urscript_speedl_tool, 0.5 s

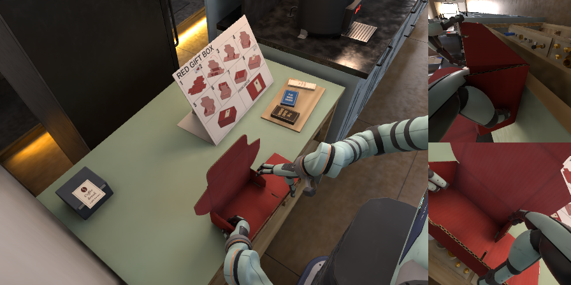R 133 790 448, -10 99 -14, -79 1 61, 81, tips 8 -6 102, 18 110 90, 4 110 91. L -23 828 342, -57 71 42, -60 0 -80, 7, tips 9 -29 103, 17 -48 104, 3 -49 105. Base. Camera 853, -6 78 62, 100 7 0

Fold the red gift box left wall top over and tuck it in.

speedl(in_tool([0.000, 0.002, 0.001, 0.00, 0.00, 0.00]), a=5) # right
rq_move(0) # right
set_thumb([0.000, 0.000, 0.000]) # right
set_index([0.000, 0.000, 0.000]) # right
set_middle([0.000, 0.000, 0.000]) # right
speedl(in_tool([-0.027, 0.001, -0.024, 0.00, 0.00, 0.00]), a=5) # left
rq_move(255) # left
set_thumb([0.002, -0.012, -0.008]) # left
set_index([-0.001, 0.008, -0.005]) # left
set_middle([0.001, 0.003, -0.003]) # left
set_base([0.000, 0.000, 0.000])
